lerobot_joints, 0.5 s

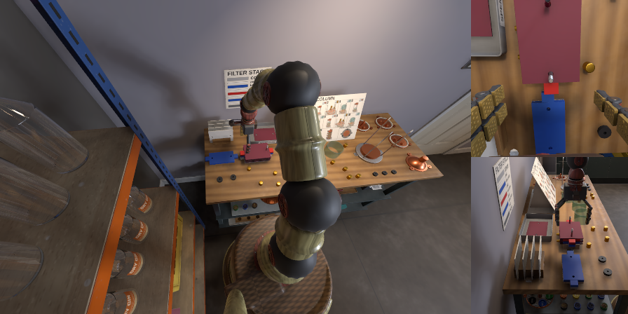R joints 10 18 29 90 1 42 92, 601 -96 151, 0 1 -100, -98 22 0, 119. Torso joints 265. Base. Camera 45 166 924, 52 -19 -83, -34 -94 0
{"j1.pos": 9.9, "j2.pos": 18.4, "j3.pos": 29.4, "j4.pos": 89.7, "j5.pos": 0.9, "j6.pos": 42.4, "j7.pos": 92.2, "grip.pos": 90, "t1.pos": 265.2, "forward.pos": 0.0, "left.pos": 0.0, "turn_left.pos": 0.0}

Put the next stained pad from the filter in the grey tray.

{"j1.pos": 16.9, "j2.pos": 22.0, "j3.pos": 31.6, "j4.pos": 88.7, "j5.pos": 0.1, "j6.pos": 37.8, "j7.pos": 85.7, "grip.pos": 95, "t1.pos": 265.1, "forward.pos": -0.1, "left.pos": 0.0, "turn_left.pos": 0.0}
